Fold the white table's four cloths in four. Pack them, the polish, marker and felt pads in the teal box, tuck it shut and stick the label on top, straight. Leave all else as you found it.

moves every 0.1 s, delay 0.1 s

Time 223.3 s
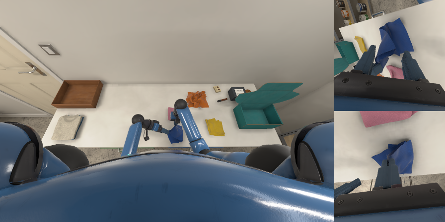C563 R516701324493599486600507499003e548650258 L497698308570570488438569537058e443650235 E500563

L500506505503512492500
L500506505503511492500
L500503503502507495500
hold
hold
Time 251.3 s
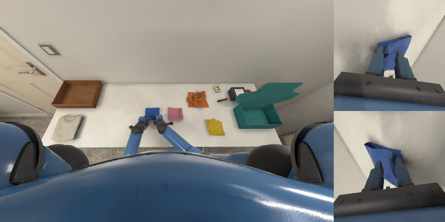C563 R479718347476570567506570429029e545651253 L457718345510570571493429571028e443649228 E500563

R500496488497500499500 L500496488497500500500
R500495488497500499504 L500495488498500500504
R500495489498500500500 L500495489498500500500
R500495490497500500500 L500495490496500500500
R501494491494501499500 L500494491493501500500
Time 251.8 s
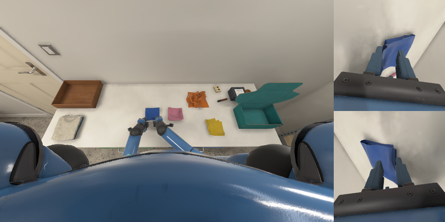C563 R479716341476573564507567426029e548651250 L456716338510573567493433574032e442648223 E500563

R502493492491502498500 L498493492491501500500
R503491492489503497500 L497491493490500501500
R504489492489503497500 L496488494489500501500
R505486492489502497500 L496486494489501501500
R505484493489502497500 L495485493489501501503
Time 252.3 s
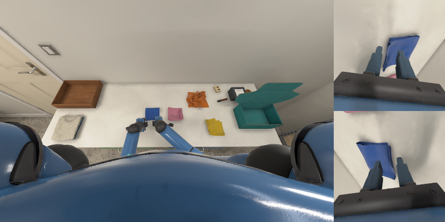C563 R480711336482584552506553416033e548651250 L455711334510584554494447584032e443648224 E500563

R505483494490503497500 L494484494489500501500
R505484494490503497500 L494484495490500501500
R504490496 L496489498493500501500
hold
hold
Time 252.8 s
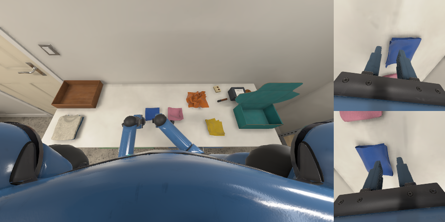C563 R483703332487592537504538407033e545651253 L452704331509592537496463593035e444650229 E500563

L500500499
hold
hold
hold
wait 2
B500495500
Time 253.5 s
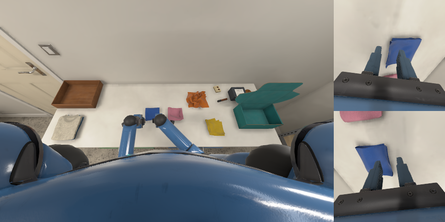C563 R483704332487592537504538408033e545651253 L452704331509592537496463593035e444650229 E500563

B500487500
B500477500
B500468500
B500459501
B500453501
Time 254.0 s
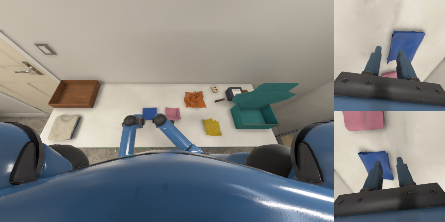C563 R484704332488592537504538408033e547651253 L453704331509592537496463593035e446650229 E500563

B500449500
B500446500
B500444500
B500444501
B500445501
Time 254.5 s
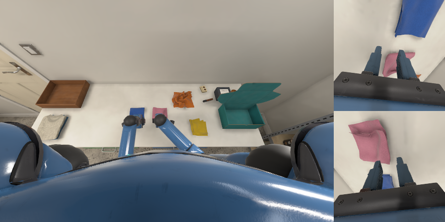C563 R483704332488592537504538408033e546651253 L452704331509592537496463593035e444650229 E500563

B500448500
B500453500
B500459500
B500467500
B500476500
